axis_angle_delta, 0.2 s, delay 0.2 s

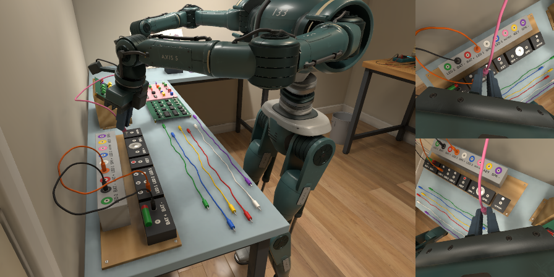R 514 -240 1056, 25 42 -87, 66 -73 -16, 11. L 592 91 1057, 23 -28 -93, -68 -73 6, 11. Base. Camera 609 776 1365, -31 -82 -48, -94 35 0

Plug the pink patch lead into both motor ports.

right position: 2.5 -0.6 -0.3; rotation: 0.59 -0.70 -0.41 11.4; gripper: 0.0
left position: 5.1 -11.0 -0.4; rotation: -0.68 -0.65 0.34 13.4; gripper: 0.0
base: 0.0 0.0 0.0
